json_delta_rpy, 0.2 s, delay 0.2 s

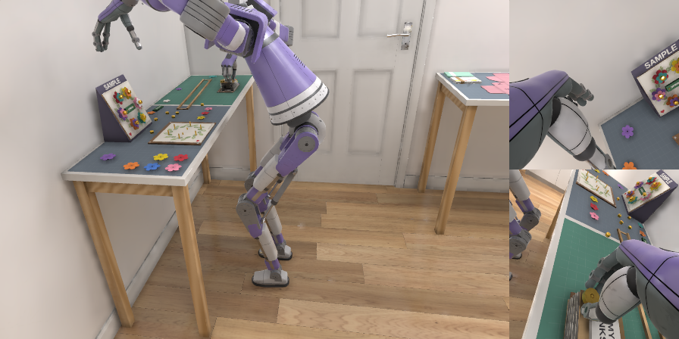R 267 -488 866, 1 0 -100, 33 94 0, 20, tips 15 29 125, 24 64 126, 6 64 125, -10 40 66. L 399 325 1180, 0 0 -100, -100 0 0, 96, tips 15 12 123, 21 -106 124, 4 -106 125, -13 -107 122. Base. Camera -210 1368 1346, 17 -86 -48, -98 -17 -5

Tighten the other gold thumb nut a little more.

{"right": {"position": {"x": 0.4, "y": -0.6, "z": -0.2}, "rotation": {"roll": 0.0, "pitch": 0.0, "yaw": -2.5}, "grip": 0.01, "thumb": {"thumb_x": 3.0, "thumb_y": 19.3, "thumb_z": -8.1}, "index": {"index_x": -1.2, "index_y": -8.6, "index_z": -3.2}, "middle": {"middle_x": 0.0, "middle_y": -9.2, "middle_z": -3.8}, "ring": {"ring_x": 0.0, "ring_y": -0.6, "ring_z": -3.7}}}
